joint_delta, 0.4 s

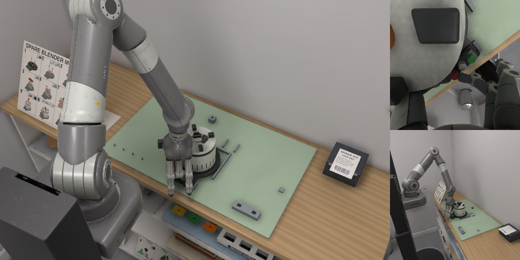R joints -23 44 -35 133 60 34 65, 411 -45 69, -5 7 -100, -82 -58 0, 11, tips 0 -19 157, 30 98 175, 0 15 159, -30 96 176. Torso joints 934. Base. Camera -338 -505 1197, 61 31 -73, 43 -90 -2

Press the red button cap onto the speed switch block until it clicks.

R504505506499509496495489t500508495i500500500m500487493r500500500
